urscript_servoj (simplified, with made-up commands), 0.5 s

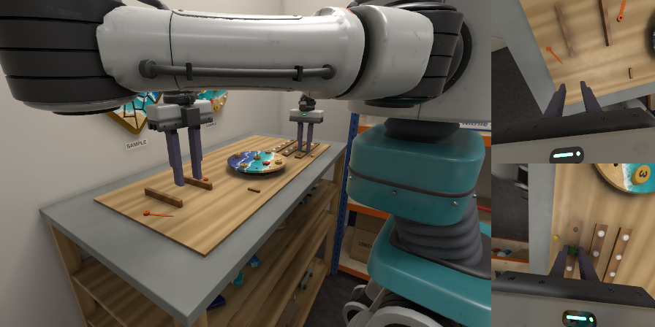R joints 84 62 -93 100 -94 82 -60, 461 -335 32, 0 0 -100, 99 15 1, 26. L joints 92 62 -87 112 93 -94 -130, 419 284 121, 0 0 -100, -2 -100 0, 37. Torso joints 375. Base. Camera -15 566 334, 63 -69 -35, -75 -67 -2
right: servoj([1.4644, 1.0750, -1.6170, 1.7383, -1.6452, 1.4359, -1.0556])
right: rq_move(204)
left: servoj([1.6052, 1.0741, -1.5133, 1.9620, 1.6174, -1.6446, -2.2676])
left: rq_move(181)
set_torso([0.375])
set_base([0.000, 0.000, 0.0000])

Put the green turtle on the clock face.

right: servoj([1.5519, 1.0081, -1.5740, 1.7472, -1.5855, 1.5483, -0.9859])
right: rq_move(254)
left: servoj([1.6048, 1.0742, -1.5135, 1.9608, 1.6173, -1.6442, -2.2687])
set_base([0.000, 0.000, -0.0002])
